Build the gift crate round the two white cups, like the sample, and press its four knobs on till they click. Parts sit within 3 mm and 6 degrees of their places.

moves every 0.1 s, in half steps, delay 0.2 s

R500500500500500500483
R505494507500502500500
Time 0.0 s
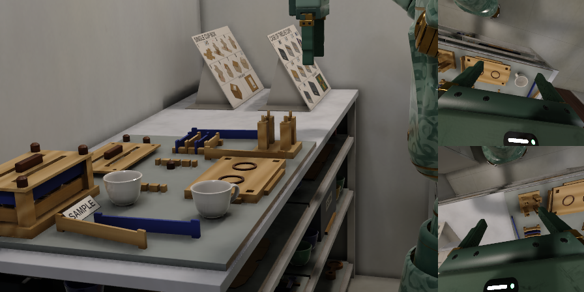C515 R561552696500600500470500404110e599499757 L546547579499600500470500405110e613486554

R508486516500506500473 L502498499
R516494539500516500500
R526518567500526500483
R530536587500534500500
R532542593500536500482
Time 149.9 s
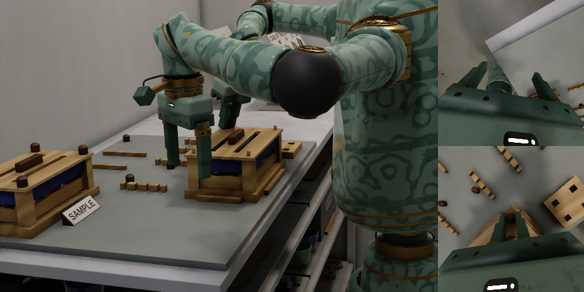C515 R503597654477594526575501567020e531534709 L484584522500600500447500585097e528538466

hold
hold
R500500500
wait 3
R500500500500500500512
hold
hold
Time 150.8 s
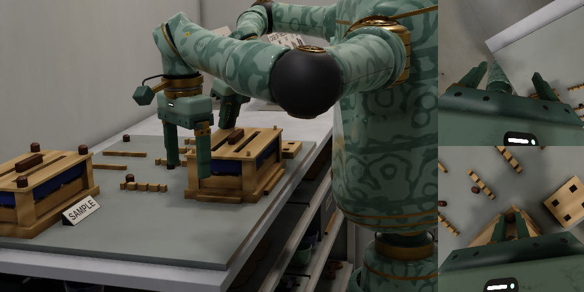C515 R502597654477594525575500567020e531534709 L484583522500600500447500585097e528538466

hold
R503498501
R503486501
R500472500
R482468517501496504500
R459470542505492507500
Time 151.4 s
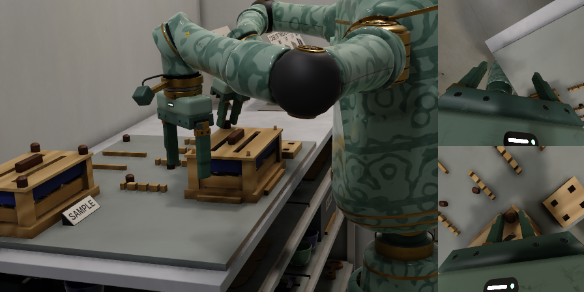C515 R503595654477594525575500567032e532534709 L484584522500600500447500585097e528538466

R439490563507490508500
R431510575508486510503
R424522581508484512500
R424522579509486514500
R424522579509486514500
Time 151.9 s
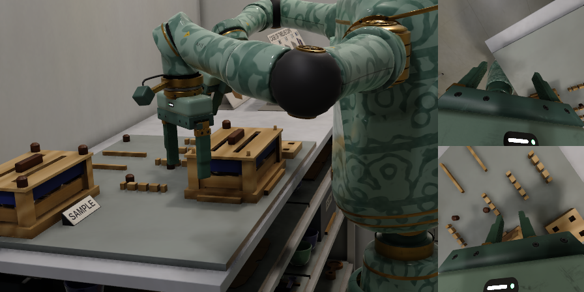C515 R488592668468591527568502574035e539531715 L484584522500600500447500585097e528538466

R426524579507484514500
R424524579507484514500
R423522577508484512500
R424522579509484514500
R425522577509484514500e500518500
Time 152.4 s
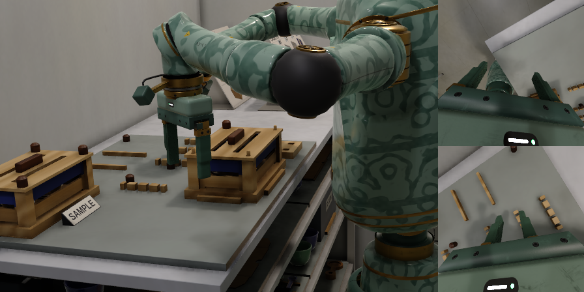C515 R465599692453584528555503583035e546539721 L484583522500600500447500585097e528538466

R425522577509484514500e494516496
R424520575507484514500
R423522577507484514500
R425522577509486514500
R426520572509486514500
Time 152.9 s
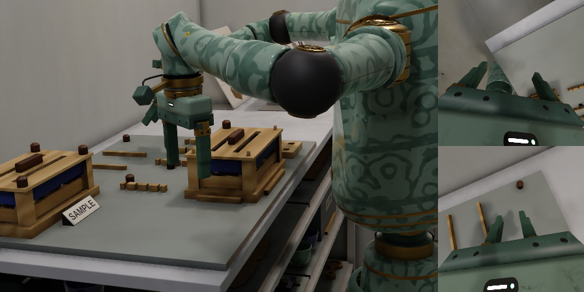C515 R444605714439575526542503591035e544545719 L484584522499600500447500585097e528538466

R429520569508484512500
R448518552506488511500
R468516530503494508500
R486510513501498504500
hold
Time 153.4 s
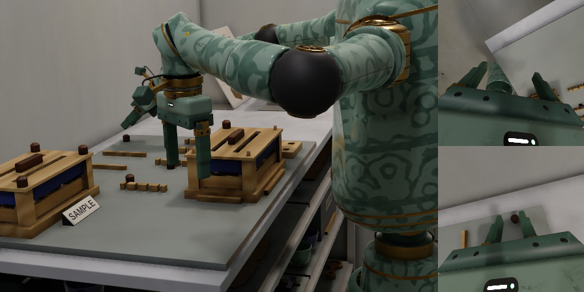C515 R428611730430568523532501595035e535553711 L484584523500600500447500585097e528538466

hold
hold
hold
R500508500
R500518500501500502500
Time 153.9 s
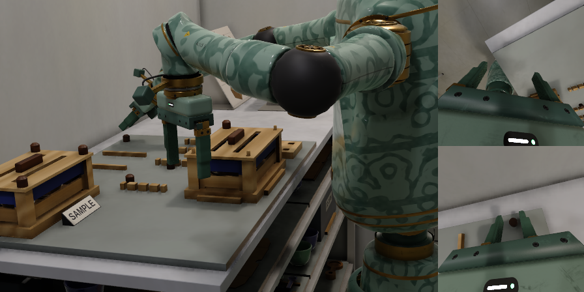C515 R427611730430567523532500595035e534553711 L484584522500600500447500585097e528538466

R499530498
R500536500
R500530500
R502522499
R502510499
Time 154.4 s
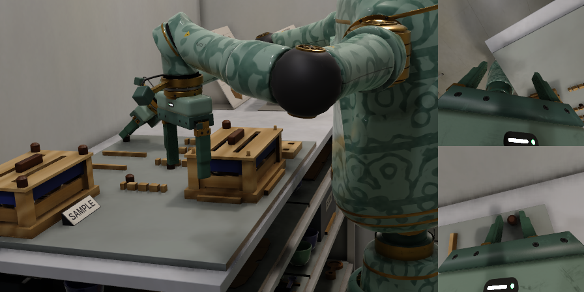C515 R427618730429567523532500595035e533557709 L484584522500600500447500585097e528538466

R502502499500500500465
hold
hold
hold
R502496499
R503484497500498500500
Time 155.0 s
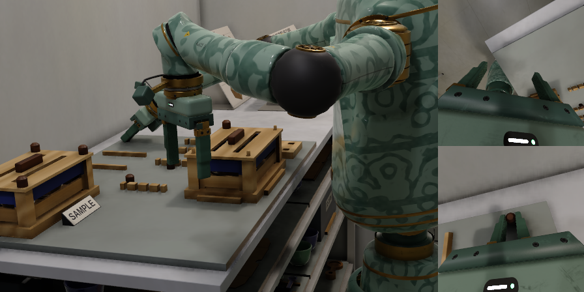C515 R427620730429567523532500595020e533559708 L484584522500600500447500585097e528538466

R511470490500492500500
R537464466500478500500
R563464444500462500500e574460567
R579468430499452498500
R583470422497448499500
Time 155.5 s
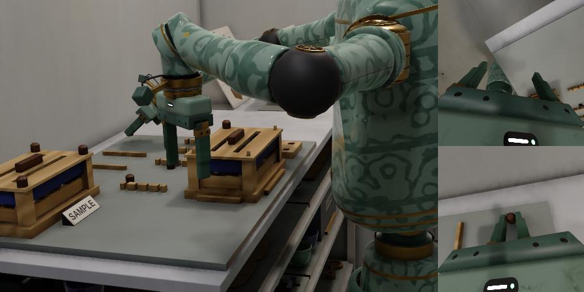C515 R432614725427566515521500598020e538555714 L484584522500600500447500585097e528538466

R584472420497448499500
R586472419497448499500
R588472419497446499500
R587470421498446501500
R589470420500446500500
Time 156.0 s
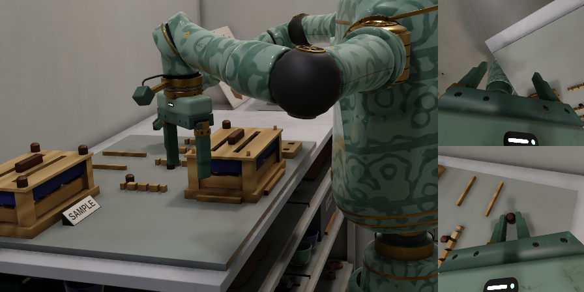C515 R457605702429567477469500595020e563546728 L484584522500600500447500585097e528538466

R589470420499448498500
R589470422497448499500
R591470422497446499500
R593470421497446499500
R592470424497446499500
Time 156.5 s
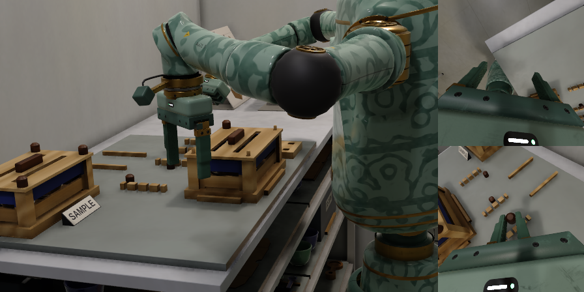C515 R482597681448567447428500570020e577544731 L484584522500600500447500585097e528538466

R591470426497448499500
R593470427499448498500
R593470427500448500500
R593470427498448501500
R596470429497446499500
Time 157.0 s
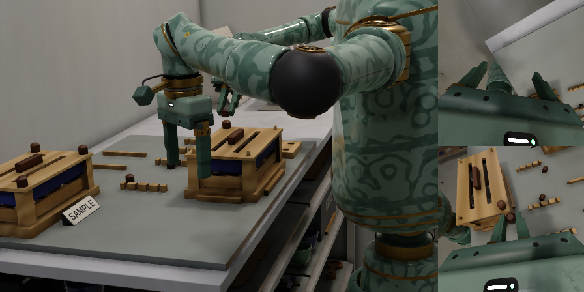C515 R507589661479567429404500528020e583543732 L484584522500600500447500585097e528538466

R591474432499448498500e478492499
R583492440499454498500e474494498
R571514450499462498500e472502497
R544530468499476498500
R517532488500490500500
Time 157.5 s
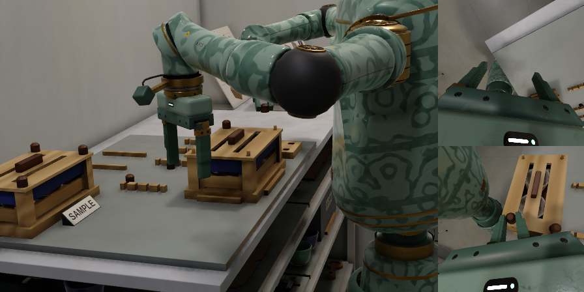C515 R531586644512567427401501484020e578542731 L484584522500600500447500585097e528538466

R506520498
hold
hold
hold
R500504500
R500510500
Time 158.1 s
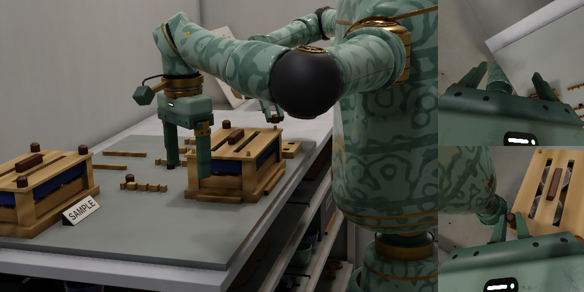C515 R533591643515567427402501480020e576543731 L484584522500600500447500585097e528539466

R500514500
R500516500
R500518500
R500518500
R500518500
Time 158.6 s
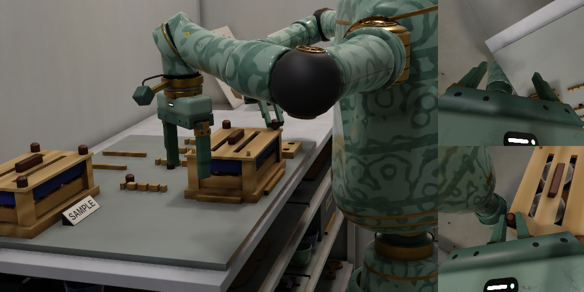C515 R532595643515567427402501480020e575544731 L484584522500600500447500585097e528539466

R501522502
R501522502
R500520500
R500512500
R500506500
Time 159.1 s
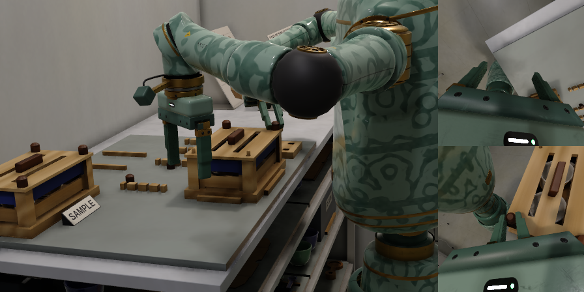C515 R532595643515565426402500480020e576544731 L484584522499600500447500585097e528539466

R500504500
hold
R500504500502500499500
hold
R500500500500500500500
hold
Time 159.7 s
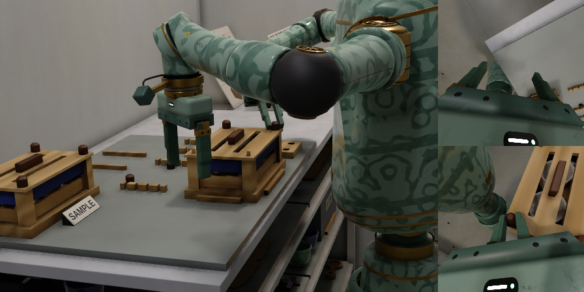C515 R532595643515566426402500480020e575544731 L484584522500600500447500585097e528539466

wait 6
R500500500500500500512
hold
hold
R502492499
R500478500502500499500
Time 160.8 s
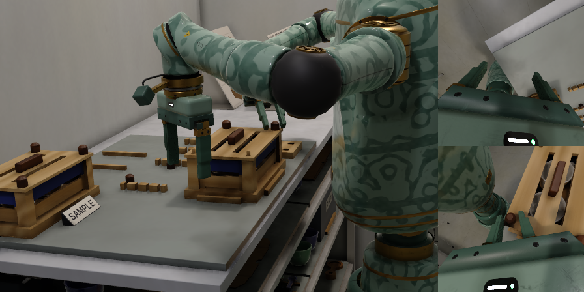C515 R532595643515566426402500480032e576544731 L484584522500600500447500585097e528539466

R490458501506502498500
R474442505510506499500
R446454508519512500500
R415480512531518498503
R399500514537520498500
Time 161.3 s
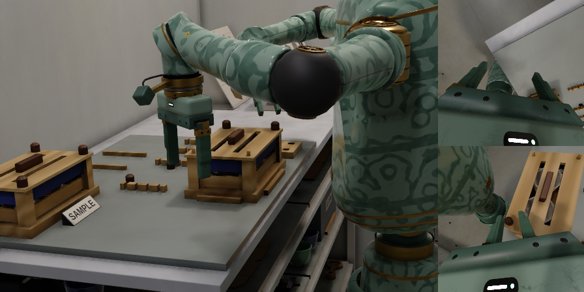C515 R526585644512573432401502485032e571541730 L484583522499600500447500585097e528539466

R391508517540522499500e406470467
R394510518540524499500
R395510520540524499500
R397512519540522499500
R397514519540522501500
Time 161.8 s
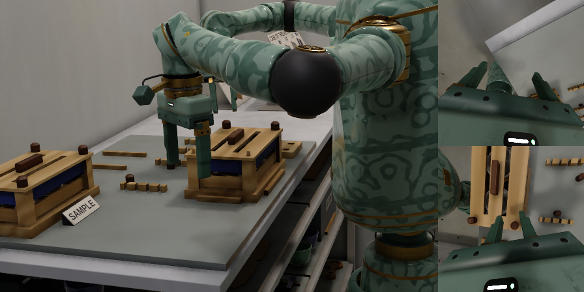C515 R500586648504591458400506505035e551535723 L484583522499600500447500585097e528538466

R405524518538522500500
R415536519534518501500
R431550515528514501500
R449562511522512501500
R465570510515508501500
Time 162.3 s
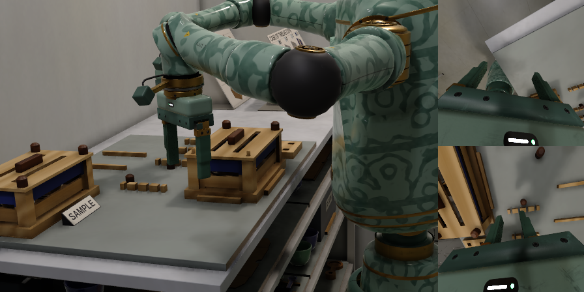C515 R472595653500600492404503527035e527530703 L484584522500600500447500585097e528538466

R479570507509504501500
R491562505
R497548503
R501530502
hold
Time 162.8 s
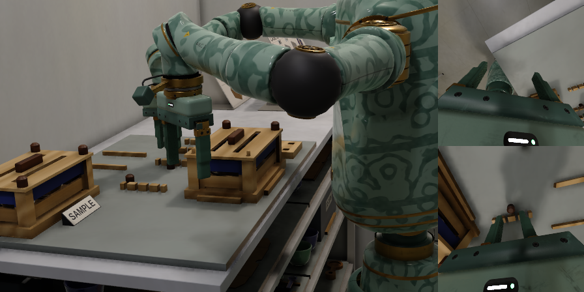C515 R466610655500600499405501531035e521536698 L484584522500600500447500585097e528538466

hold
R502500499
R502508499
R502518499500502500500
R503530501
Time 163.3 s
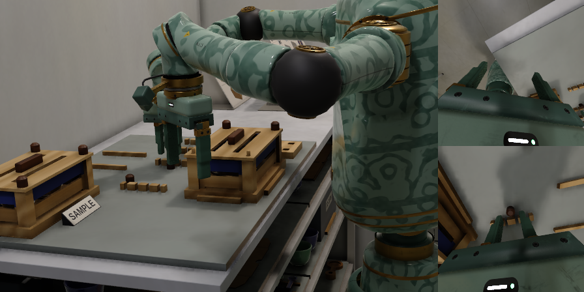C515 R466614655500600499405500531035e521539698 L484584522500600500447500585097e528538466

R503536501
R503532501
R502522499
R502512499
hold
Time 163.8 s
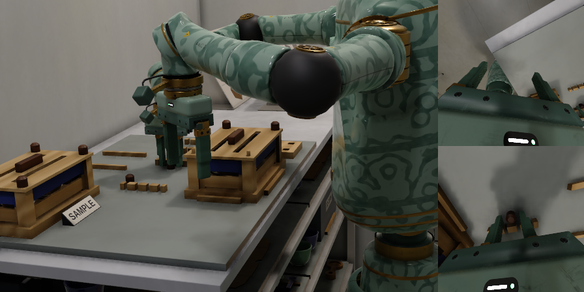C515 R467621655500600499405500532035e521543697 L484584522500600500447500585097e528538466

hold
R501500502500500500465
hold
hold
hold
R500496500
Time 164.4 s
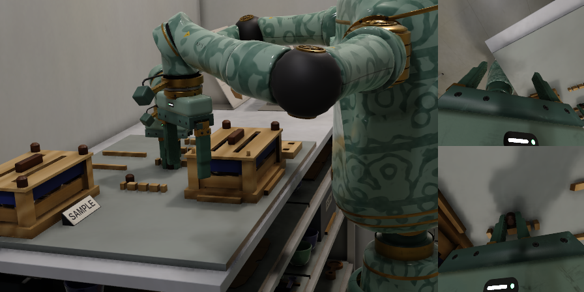C515 R467622655500600499405500532020e521544697 L484584522500600500447500585097e528538466

R501482497
R502466493
R508448474
R516436450
R524436428
R528444416
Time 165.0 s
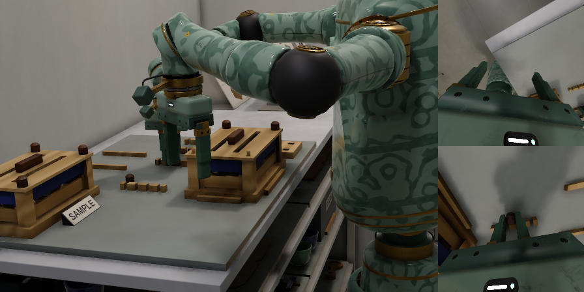C515 R467616652500600499405500532020e521540697 L484584523500600500447500585097e528538466

R530448409
R530448409
R530448409
R531450411
R530450409
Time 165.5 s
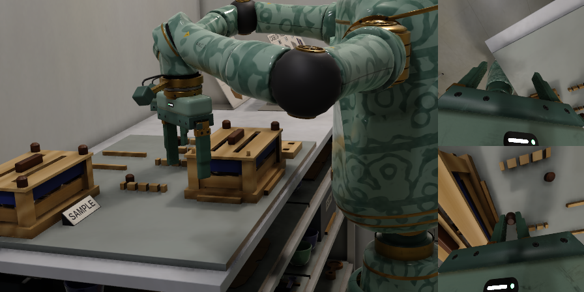C515 R475598628500600500405500532020e515530685 L484584522500600500447500585097e528538466

R530454409
R530476416
R524498428
R515518457
R505528483
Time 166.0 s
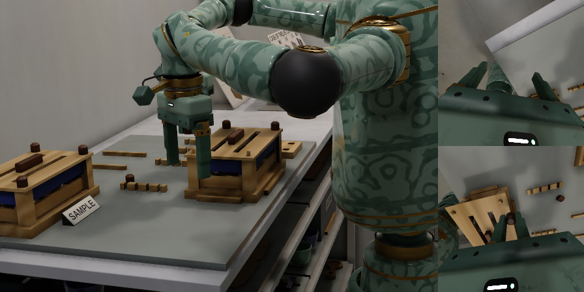C515 R483588604500600500405500532020e510525668 L484584522500600500447500585097e528538466

R501520497
hold
hold
hold
R501504502
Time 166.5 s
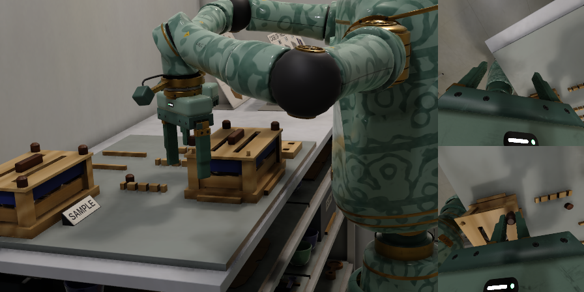C515 R484593600500600499405500532020e510528666 L484584522500600500447500585097e528538466

R501510504
R501514502
R500516500
R500518500
R500518500
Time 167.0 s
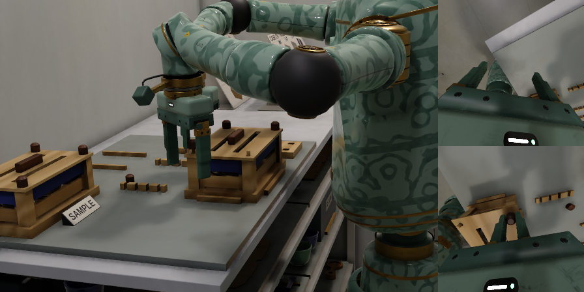C515 R484596600500600499405500532020e509530667 L484584522500600500447500585097e528538466

R502516499
R503520501
hold
hold
R501510502
R501504502
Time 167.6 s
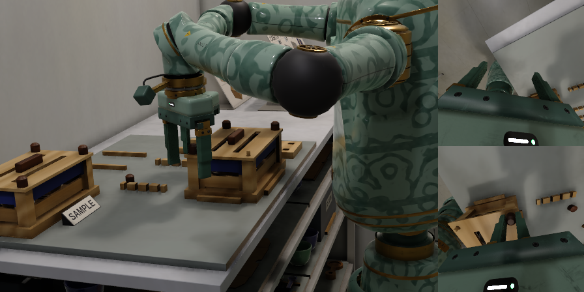C515 R484598600500600499405500532020e509531667 L484584522499600500447500585097e528538466

R503502501
hold
hold
R500500500
hold
hold
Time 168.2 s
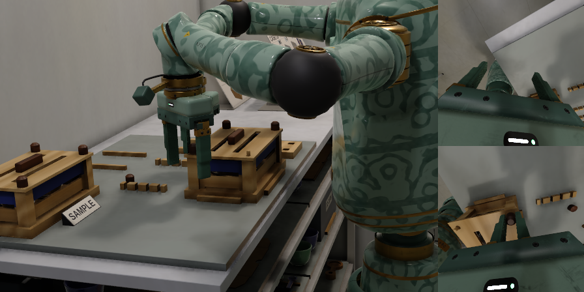C515 R484598600500600499405500532020e509531667 L484584522500600500447500585097e528538466

hold
R502500499500500500512
hold
hold
hold
R501498502
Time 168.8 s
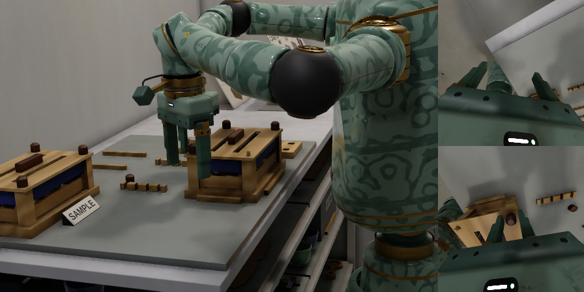C515 R484598600500600499405500532032e509531666 L484584522500600500447500585097e528538466

R501482502
R502462499
R502468499
R503486501
hold
R500500500500500500468
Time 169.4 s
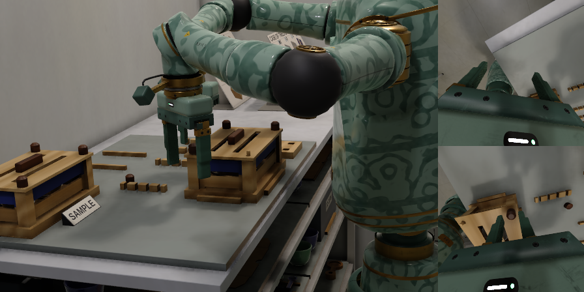C515 R484592600500600499405500532032e510527667 L484584522500600500447500585097e528538466

hold
hold
hold
hold
R502506499
R502512499
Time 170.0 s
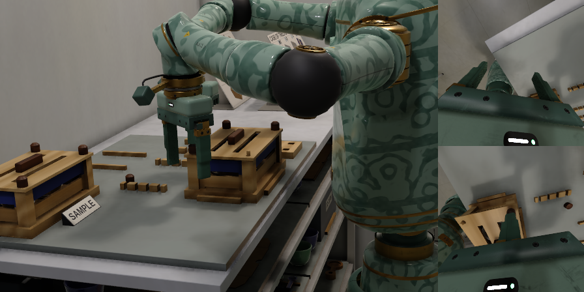C515 R484592600500600499405500532000e510527667 L484584522500600500447500585097e528538466

R501518502
R501522502
R501524502
R501526502
hold
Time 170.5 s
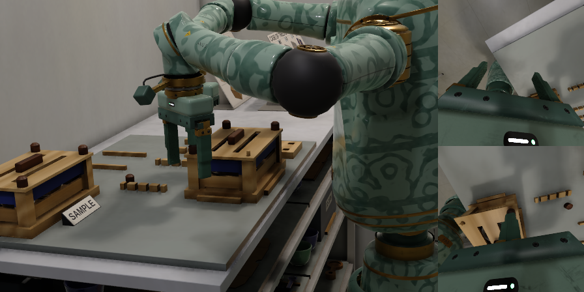C515 R484593600499600499405500532000e510528667 L484583522499600500447500585097e528538466

hold
R501514502
R503500501
R502496499
R502496499
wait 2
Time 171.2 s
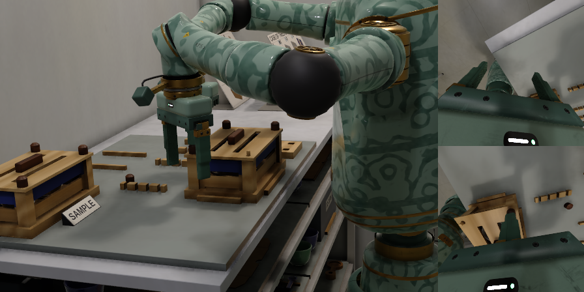C515 R484592600500600499405500532000e510527667 L484584522500600500447500585097e528538466

hold
R499496503
R497484503
R488474508500500500510
R461482528
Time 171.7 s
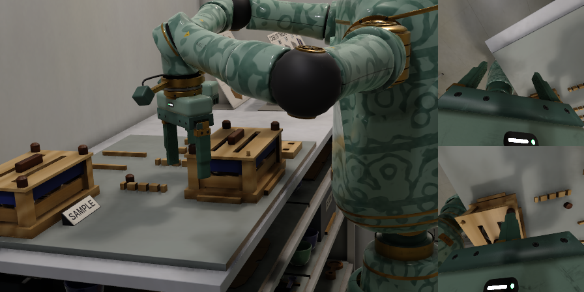C515 R484591600500600499405500532000e510526667 L484583522500600500447500585097e528538466

R437500549500500500510
R425520560
R420530562500500500508
R418534562
R421536559501500502509
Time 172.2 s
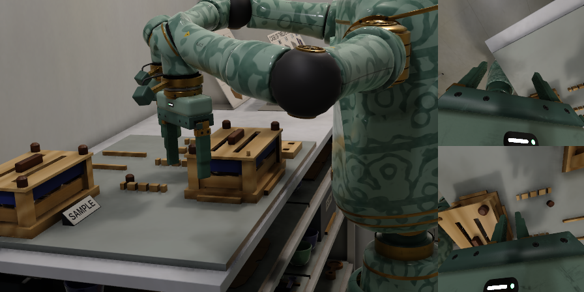C515 R467592613501600499405501532027e510528670 L484584522500600500447500585097e528538466

R422538557
R426544555
R441552544
R458556532
R476550517
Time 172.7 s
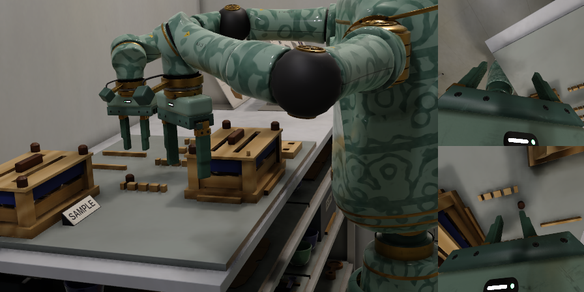C515 R447604628501600499405501532036e508538663 L484584522500600500447500585097e528538466

R491540505
R498522501
hold
hold
R501508497
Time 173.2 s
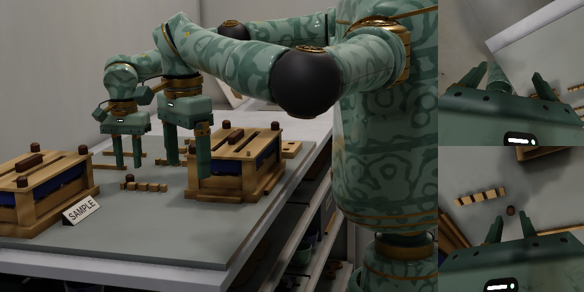C515 R443613631501600499405501532036e508544659 L484584522500600500447500585097e528538466

R501518497
R502530499
R502536499
R500530500
R500522500
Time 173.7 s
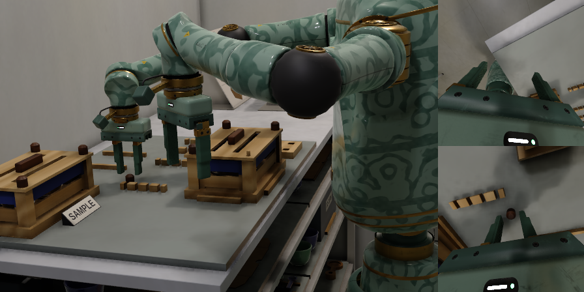C515 R444619630501600499405501532036e508548658 L484584522500600500447500585097e528538466

hold
R502502499
R502500499500500500465
hold
hold
